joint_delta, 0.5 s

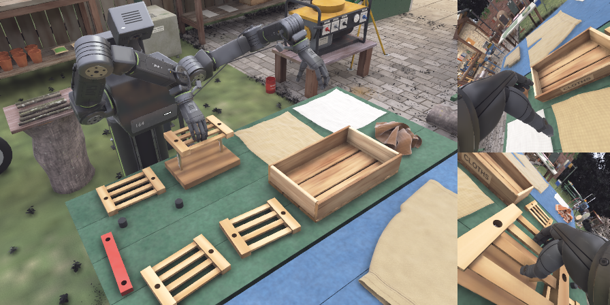R joints 142 2 -107 125 94 -70 123, 341 64 145, 0 0 -100, 100 -5 0, 50, tips 12 9 104, 17 71 105, 3 72 105, -11 72 102, -23 68 92. L joints 157 79 -131 99 -93 81 -151, 477 455 251, 0 -1 -100, -98 -21 0, 81, tips 13 10 103, 18 -89 104, 3 -90 105, -11 -90 102, -24 -88 86. Torso joints 579. Base. Camera 1284 -450 858, -66 44 -60, 59 80 -6

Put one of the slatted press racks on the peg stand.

R491489490506483506520485t503537489i501480496m500488497r500494500l500500500 B500500500
